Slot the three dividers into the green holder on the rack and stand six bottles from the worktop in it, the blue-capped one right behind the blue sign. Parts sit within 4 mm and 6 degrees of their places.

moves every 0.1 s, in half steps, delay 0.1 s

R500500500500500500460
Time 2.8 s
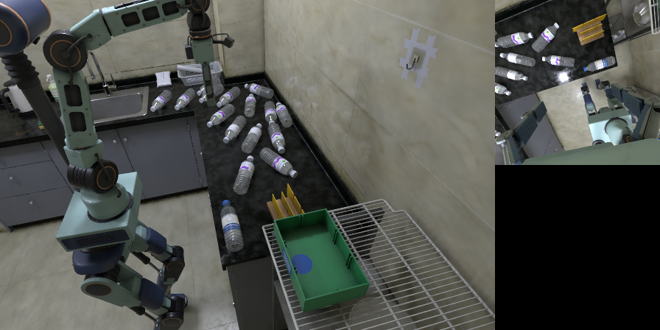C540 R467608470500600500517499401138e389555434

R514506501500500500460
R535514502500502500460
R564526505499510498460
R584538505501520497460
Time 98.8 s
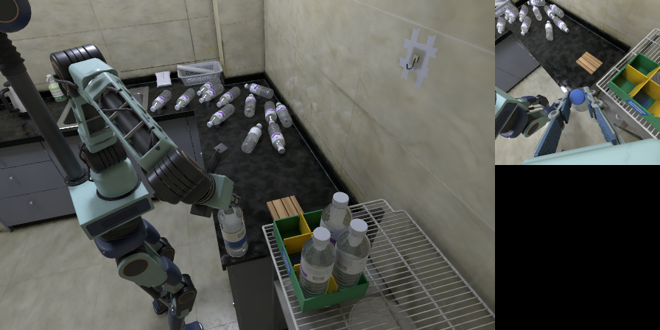C540 R484627370520582554594500465030e414554398

R517436452500538500500
R517438455500538500500
R518438457499538498500
R518438457499540498500
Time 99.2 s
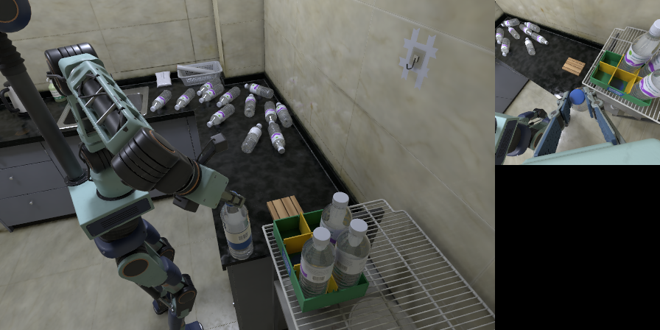C540 R488614360535582546580500440030e412553398

R517440459500538500500
R520440462500538500500
R523442463501538497500
R526444468501538497500
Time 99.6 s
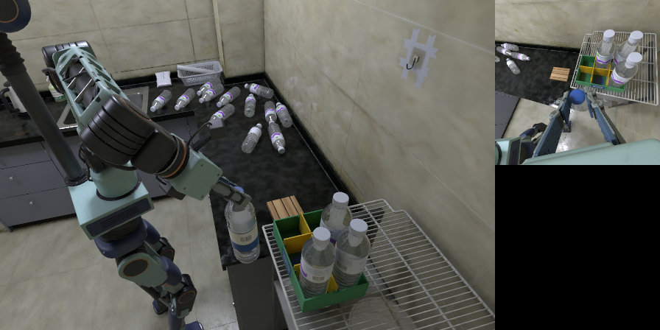C540 R493602351546582534559500419030e411552400

R530444471500538500500
R540448477500538500500
R548454483499538498500
R552466495499538498500
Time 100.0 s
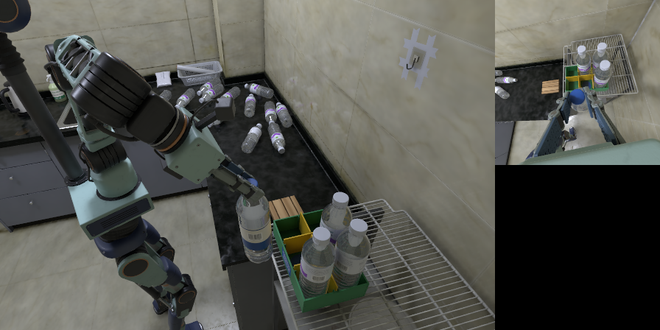C540 R501591346554582519533500406030e412552401

R557472506499540498500
R565486524502536499500
R571496535502530499500
R560504536499520498500
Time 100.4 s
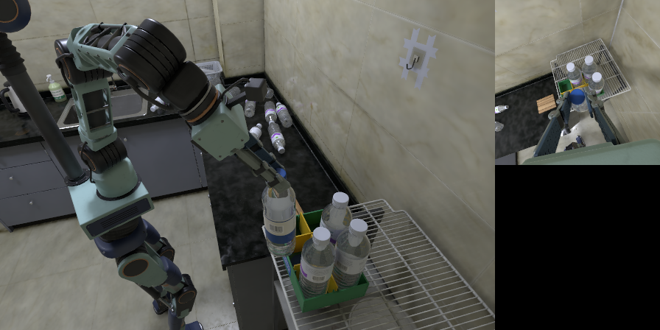C540 R516588350557582504507500400030e416551407

R543506529499510498500
R521502518
hold
hold
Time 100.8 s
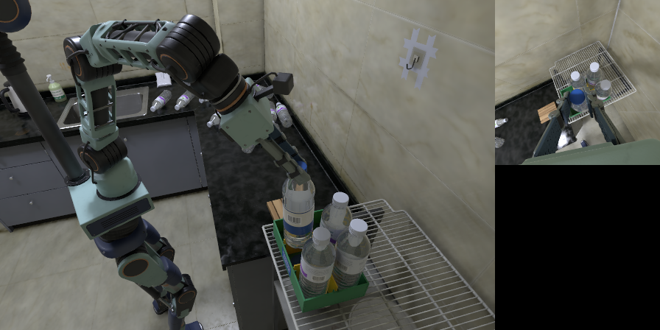C540 R522590354557582501502500400030e418552410

hold
hold
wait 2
R496496500
hold
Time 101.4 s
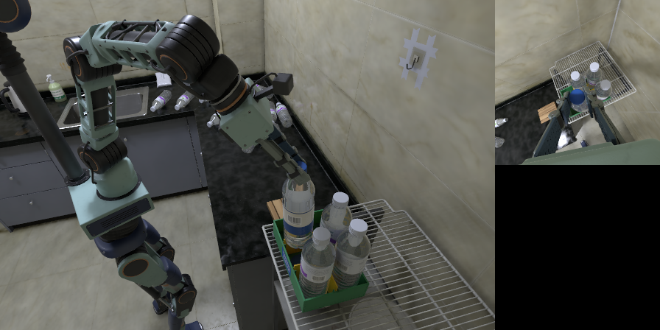C540 R522590354557582501503500400030e417551410

hold
hold
R510502493501500502500
R520508487502500504500
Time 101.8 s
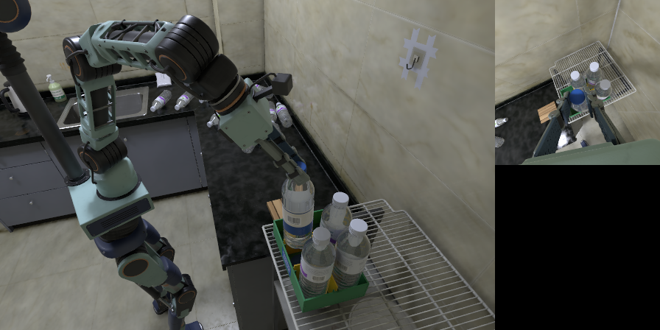C540 R522590353557582502503500400030e419552409

R525518482503500505500
R519522485502500504500
R510524493
R502528499
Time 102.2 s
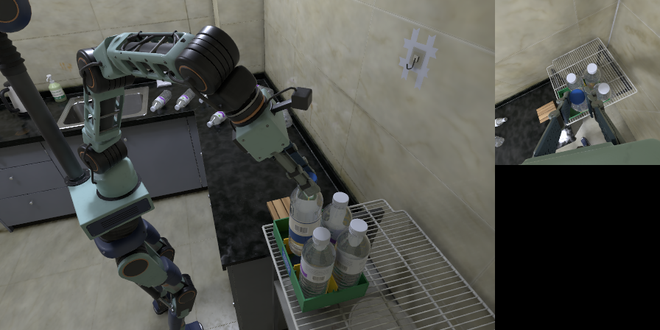C540 R527595350554584503503502400030e425557405

R496534502
R496542502
R498548501
R498550501
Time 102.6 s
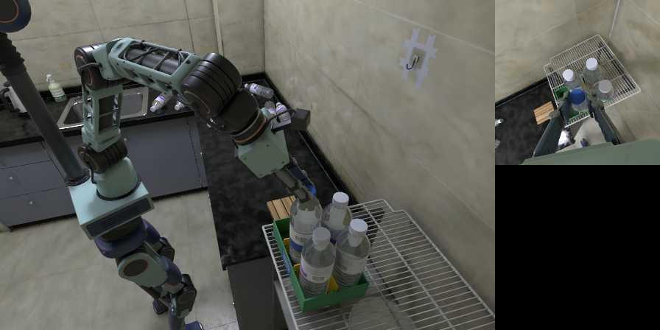C540 R527605350554584503503501400030e423555406

R498540501
R496530502
R497518499
R497512499
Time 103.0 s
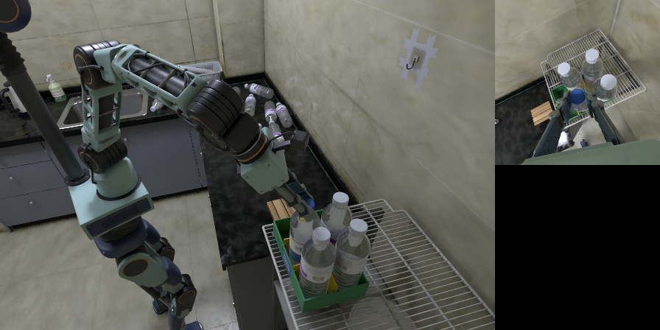C540 R527613350554584503503501400030e423555406

hold
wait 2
R500498500500500500500
hold
hold
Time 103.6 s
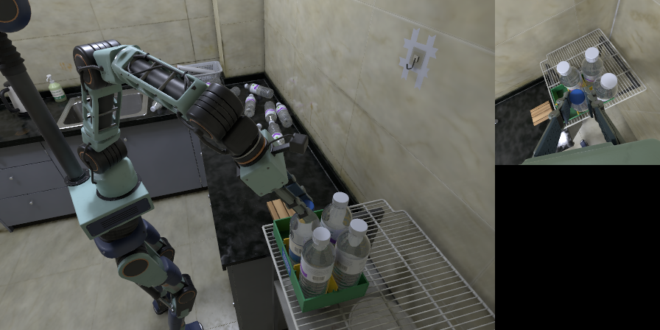C540 R527613350554584503503501400030e423555406

hold
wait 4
R498496501499500498515
R500500500500500500500
hold
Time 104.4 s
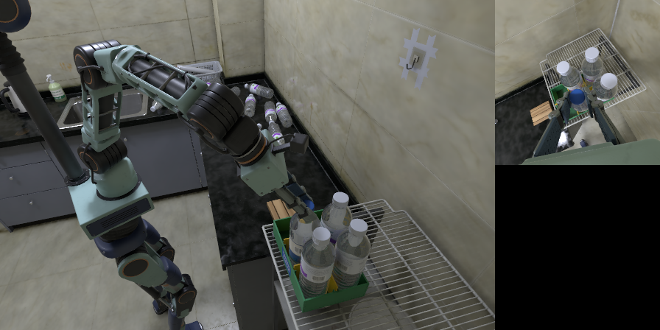C540 R527613350555584502503501400034e423555406

hold
hold
R491490500
R482476500
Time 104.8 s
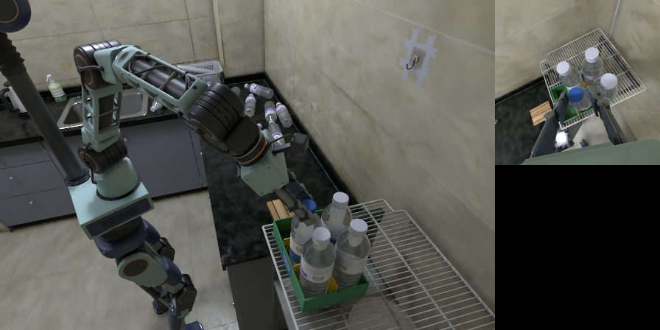C540 R527613350554584503503501400045e423555406

R479460507
R484452517
R499450541501498502500
R514448569502494504500
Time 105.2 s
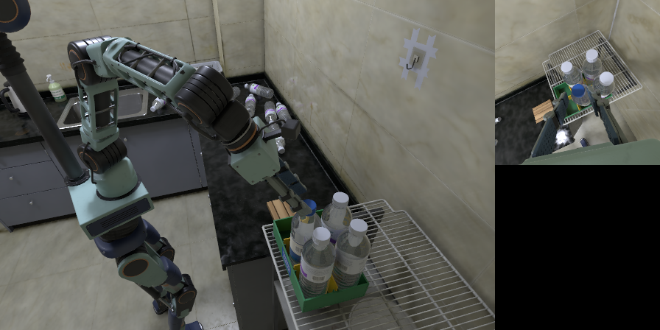C540 R523604353554584503503501400045e419552409

R524464592500488504500
R530486602500484504500
R529512600500482504500
R527534597500480504500
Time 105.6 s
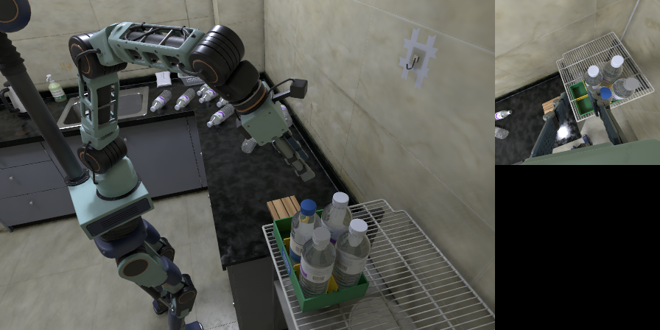C540 R528598373551586508512502401045e420551415

R522550592500478504500
R519560590500478504500
R514568586498480505500
R510572583498480505500
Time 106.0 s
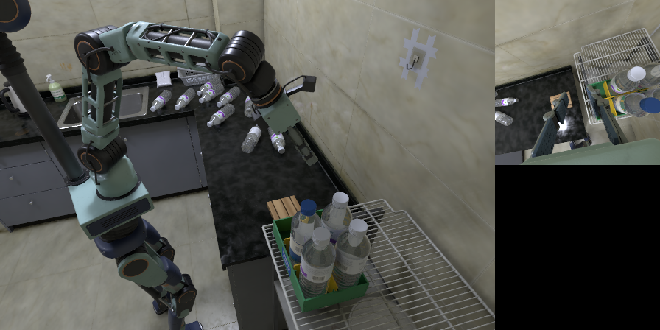C540 R533610393546588515527502404045e421551419

R508572582497480504500
R504572580497480504500
R500572584498480505500
R497570583498482505500
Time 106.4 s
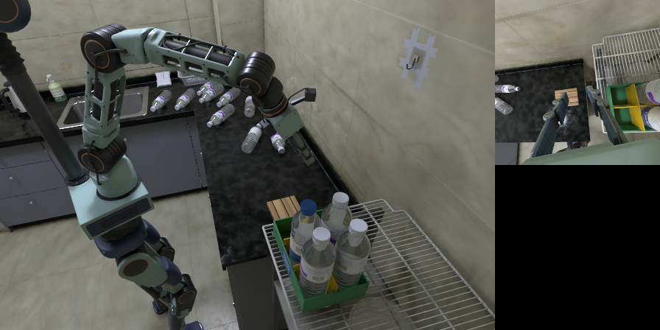C540 R534626411540589520542501409045e424552423

R492568583499482503500
R489566585499482503500
R486562589497484504500
R484558593497484504500
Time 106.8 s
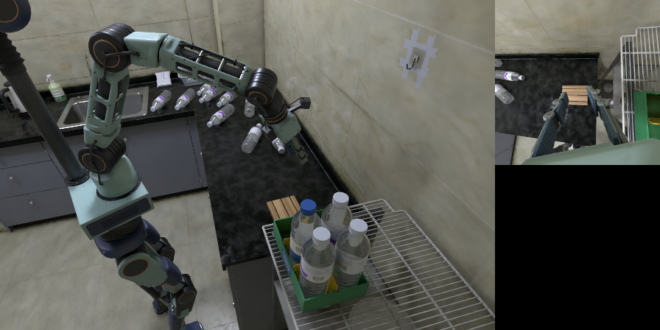C540 R533641429535591524554501416045e426553427

R481552592497484504500
R478550591497484504500
R478550594497484504500
R477550596497486504500
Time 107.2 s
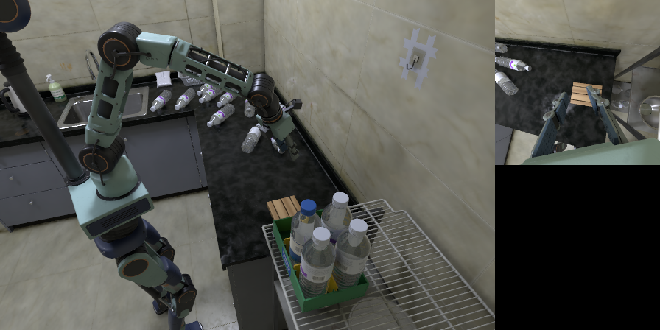C540 R529653450529592525563501423045e428554432

R476548595497486504500
R476546595497486504500
R478546594498488501500
R476550595498488501500
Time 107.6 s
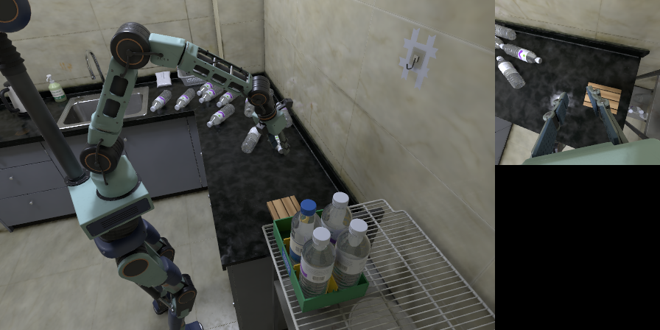C540 R524663471524593526571501430045e432556439

R477552592498490501500
R479556588498492501500
R483550575
R487538557500498500500
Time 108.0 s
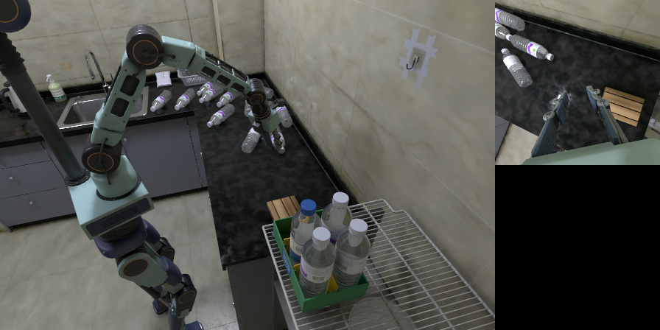C540 R519675491522594526576501435045e436561448

R492522532
R497508511
hold
hold
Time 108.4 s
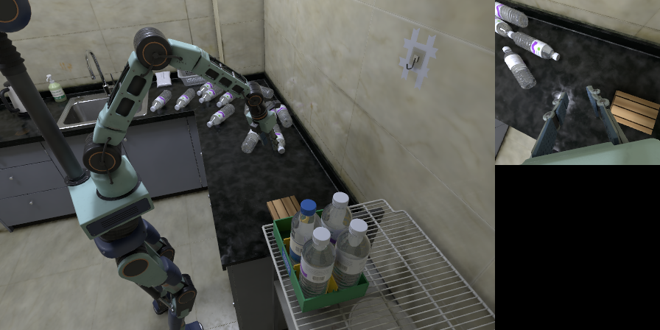C540 R518679497522594526576500435045e437562450

hold
R500500500
hold
R502500499
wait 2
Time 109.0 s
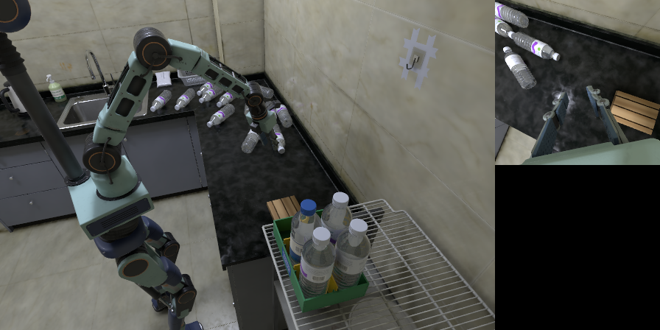C540 R518679496522594526576501435045e437562450

hold
B501502500
B503506500
B506513500
R499502503 B509519499
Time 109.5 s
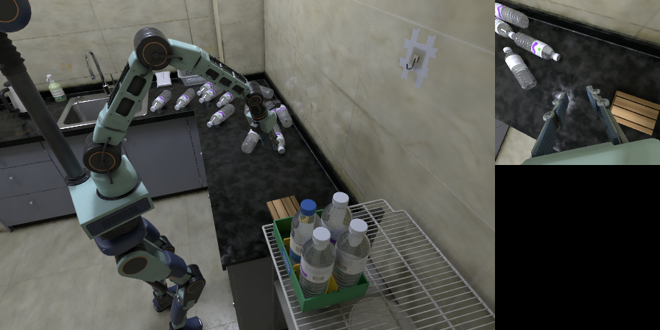C540 R518679498522594527576501435045e437562453

B512525499
B514529500
B515532500
B516534499
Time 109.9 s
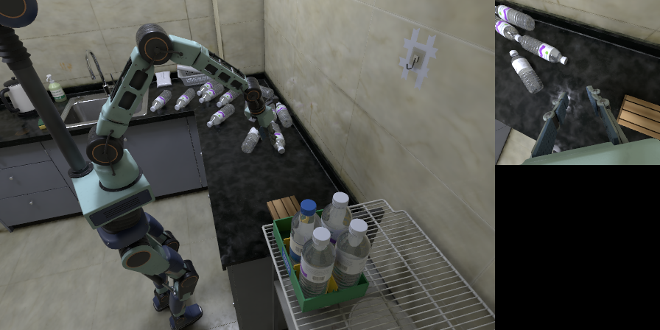C540 R516679510522594527576501435045e435562466

B517534499
B517534499
B516532499
B514530499
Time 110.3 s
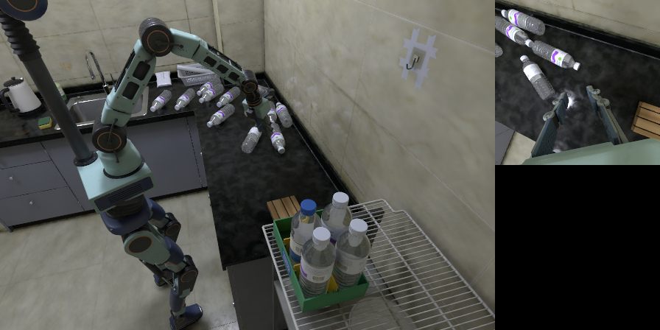C540 R513679527522594526576501435045e432562483

B512526500
B510520500
B507514500
B504509500
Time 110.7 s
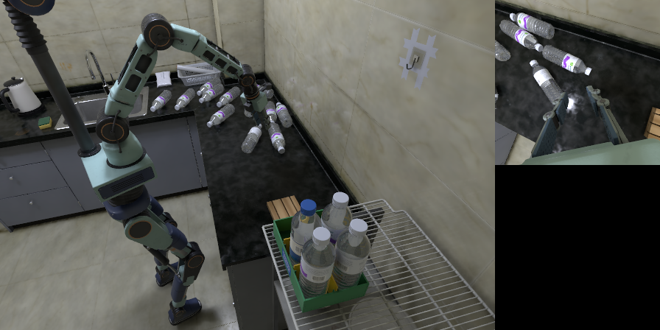C540 R512679538522594526576500435045e431562493

hold
hold
hold
hold
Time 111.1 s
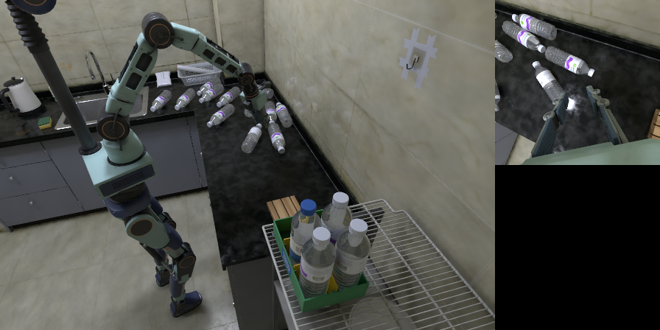C540 R511679539522594526576500435045e430562494

hold
R500504521
R499508544500498500500
R497516570498492501500
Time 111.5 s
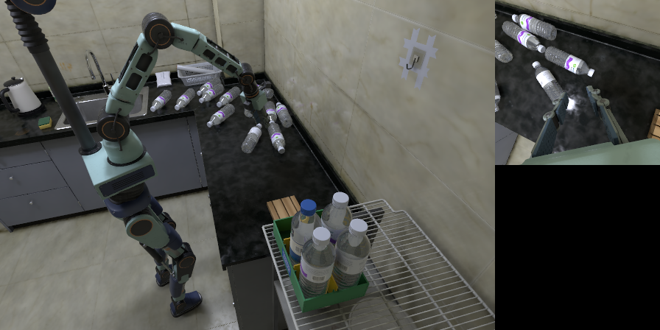C540 R511680542522594527576501435045e431563496

R496520586496488502500
R495522593496486502500
R496522598498484501500
R496522598498482501500
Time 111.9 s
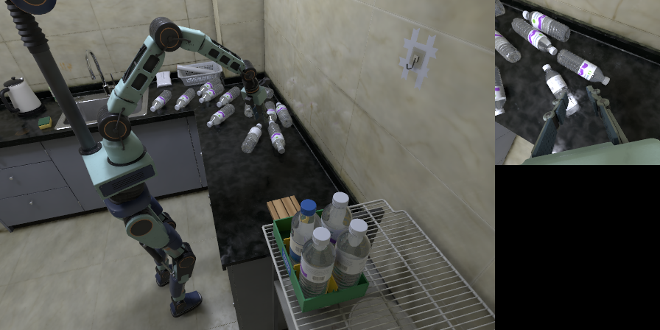C540 R510684561518595526582500442045e435571507

R496524595496482502500
R496528595496484502500
R497530592498484501500
R496538590498484501500
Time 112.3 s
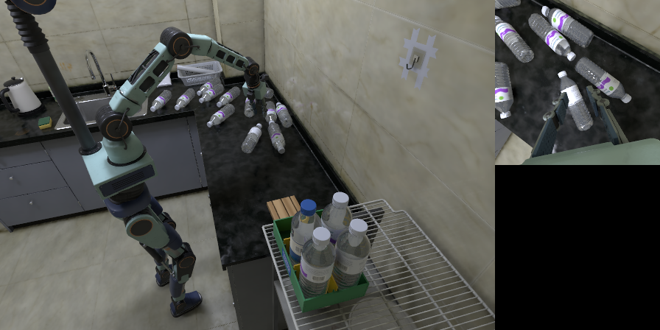C540 R510690582513596525589500454045e439584519

R497548583498484501500
R497564570498486501500
R500572555500488500500
R500564534500490500500
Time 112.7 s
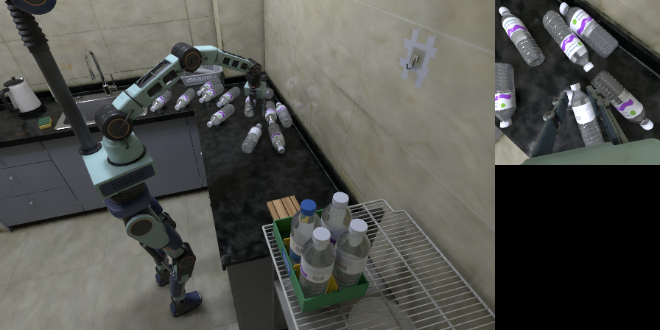C540 R509702599509597524593501464045e442603529

R501546515
R499524503
R500508500
hold
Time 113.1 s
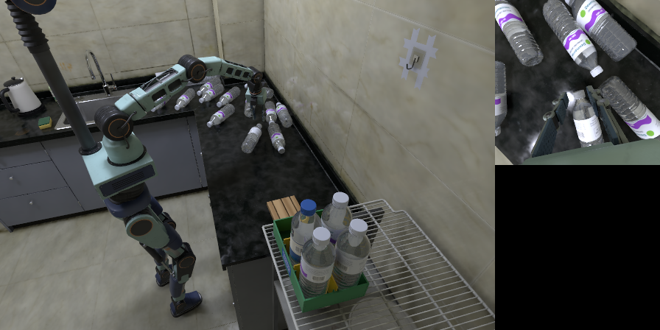C540 R509710602508597524594501467045e443609531

hold
R499518498501500497500
R498538496501498497500
R496554497
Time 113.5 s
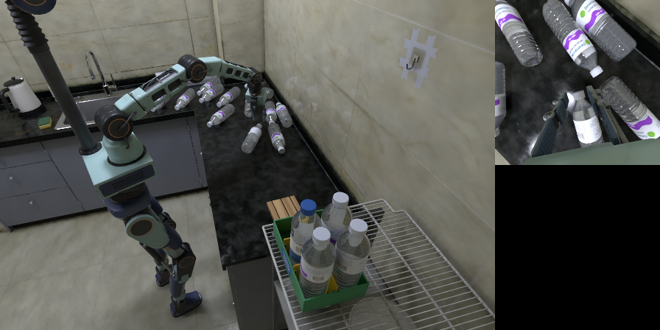C540 R509713602509597524595500467045e444610531

R500556500
R500546500
R500532500
R500516500
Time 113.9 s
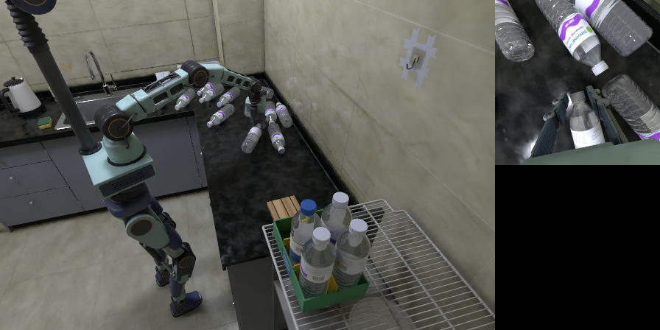C540 R509723602509597525595500468045e445617532

hold
hold
hold
R500500500500500500482
hold
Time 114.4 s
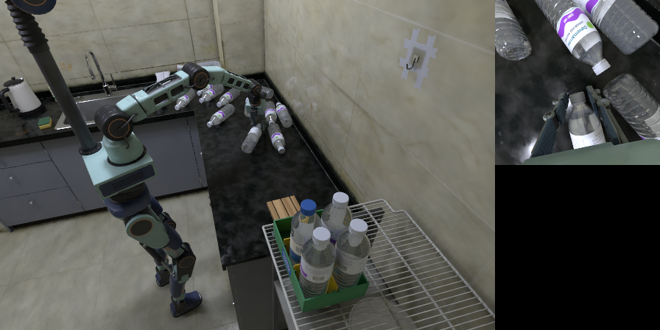C540 R509725602509597525595499468045e445617532

hold
hold
hold
hold
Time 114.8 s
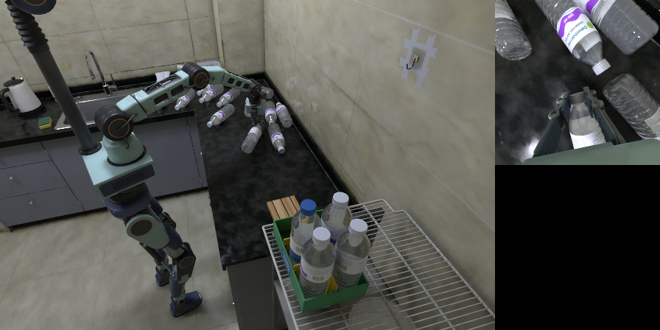C540 R509725602509597525595499468030e445617532

R501488497500500500495
R499470494
R496440484504500500500
R490414473510500497500
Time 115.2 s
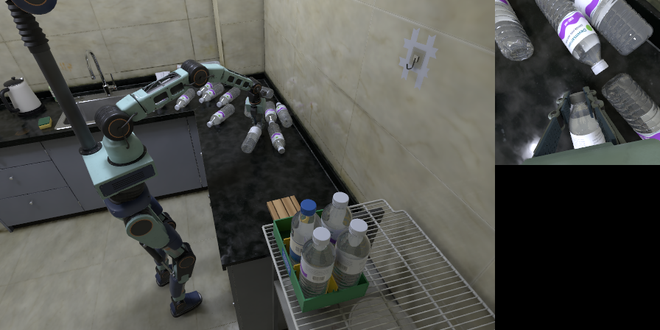C540 R508719601509596527595500468030e445610529

R485400460512500496500
R482400449512500498500
R480408441514500497500
R478416433514500497500
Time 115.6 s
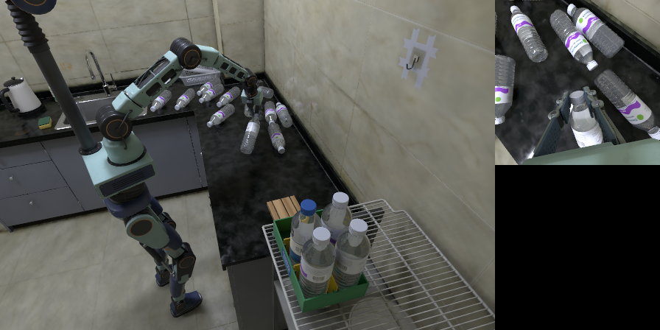C540 R505698590514592538595499468030e442585514

R473422424514500497500
R472432418512498498500
R470444410512498498500
R469454403514500497500
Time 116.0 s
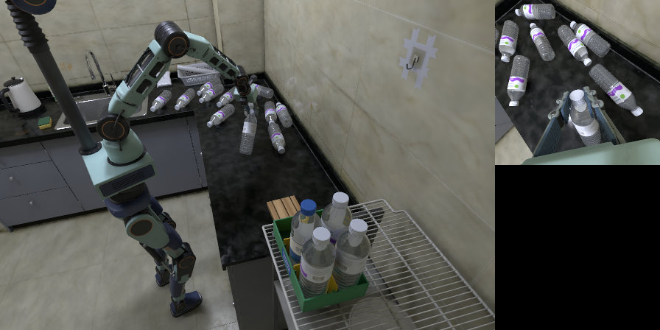C540 R499683572517586548595499468030e438568491

R467466400512500498500
R466478398511498499500
R466484403507498501500
R472486413504500503500
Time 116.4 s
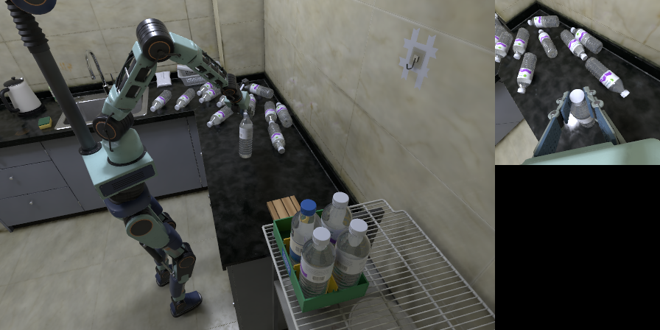C540 R491678550520580557595499468030e432562464

R479472434e458476459
R484446454
R496428463
R510424463504500498500
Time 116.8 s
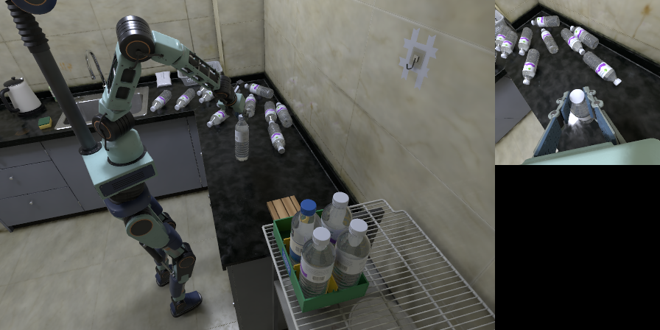C540 R488668538520580556595500468030e421555458

R527428454508504498500
R545430435510510497500
R553436422510516497500
R556444418509522495500
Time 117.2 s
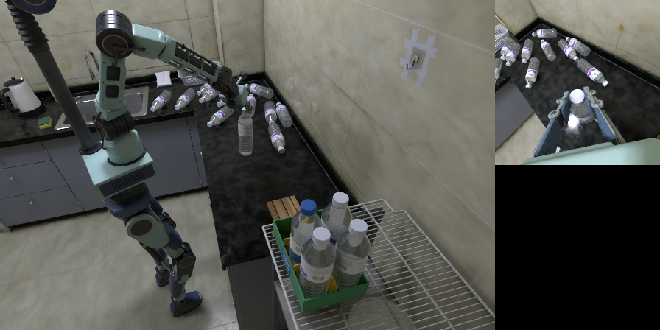C540 R496654525525576560592500461030e412552452

R556452418509528495500
R557458415509530495500
R559460412507530496500
R558462410503530496500
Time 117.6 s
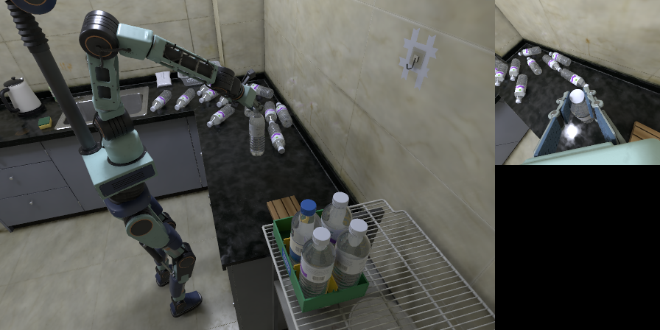C540 R508645506540571557581501442030e406551448

R557464411501532497500
R556466406499534498500
R556466406500532500500
R555466407500532500500
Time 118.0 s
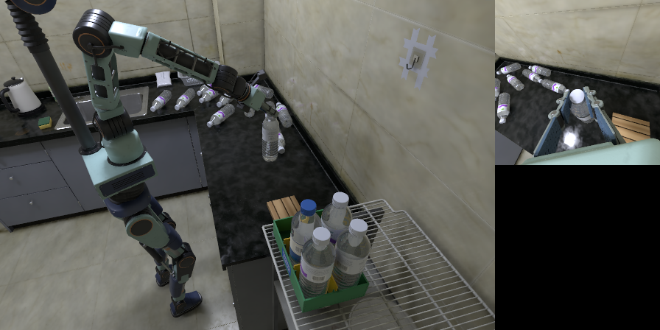C540 R521637486553571546565500424030e404550449

R550466407500534500500
R549466406499534498500
R547464405499534498500
R545462406499534498500
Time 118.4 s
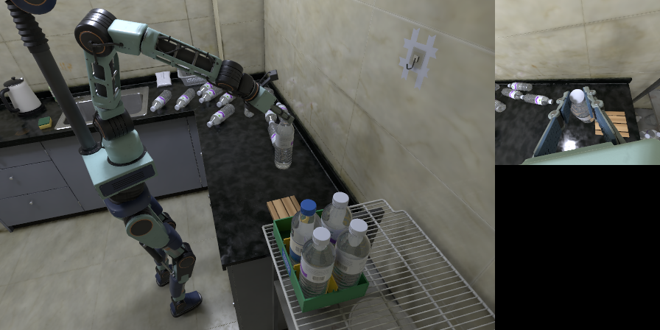C540 R532631466563571531545500410030e406550450

R541458403499536498500
R537454403499536498500
R530450404500536500500
R526446404500536500500
